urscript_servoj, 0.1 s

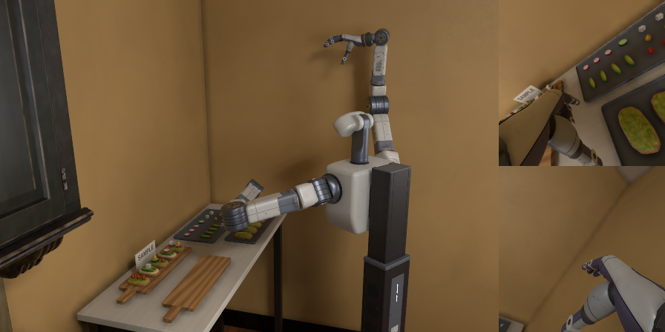R joints 148 19 -29 47 67 -102 11, 376 -180 867, 58 37 -72, 63 36 69, 96, tips 15 -12 123, 21 106 124, 4 106 125, -13 107 122, -28 104 102. L joints 59 71 -65 126 43 -96 94, 479 360 89, 0 0 -100, -72 -69 0, 72, tips 15 12 123, 15 -106 124, 6 -44 75, -10 -40 66, -22 -39 59. Torso joints 694. Base. Camera -1107 1375 871, 79 -56 -25, -58 -81 -2
servoj([2.5750, 0.3317, -0.5074, 0.8144, 1.1772, -1.7830, 0.1915]) # right
rq_move(0) # right
set_thumb([0.015, -0.012, 0.123]) # right
set_index([0.021, 0.106, 0.124]) # right
set_middle([0.004, 0.106, 0.125]) # right
set_ring([-0.013, 0.107, 0.122]) # right
set_little([-0.028, 0.104, 0.102]) # right
servoj([1.0368, 1.2410, -1.1381, 2.1986, 0.7491, -1.6678, 1.6414]) # left
rq_move(64) # left
set_thumb([0.015, 0.012, 0.123]) # left
set_index([0.015, -0.106, 0.124]) # left
set_middle([0.006, -0.044, 0.075]) # left
set_ring([-0.010, -0.040, 0.066]) # left
set_little([-0.022, -0.039, 0.059]) # left
set_torso([0.694])
set_base([0.000, 0.000, 0.0000])

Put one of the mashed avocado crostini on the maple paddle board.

servoj([2.5765, 0.3275, -0.5094, 0.8121, 1.1760, -1.7821, 0.1917]) # right
servoj([1.0343, 1.2461, -1.1380, 2.1987, 0.7481, -1.6599, 1.6416]) # left
rq_move(65) # left
set_index([0.016, -0.106, 0.124]) # left
set_middle([0.006, -0.044, 0.074]) # left
set_ring([-0.010, -0.040, 0.067]) # left
set_little([-0.021, -0.039, 0.060]) # left
set_base([-0.007, -0.005, -0.0808])
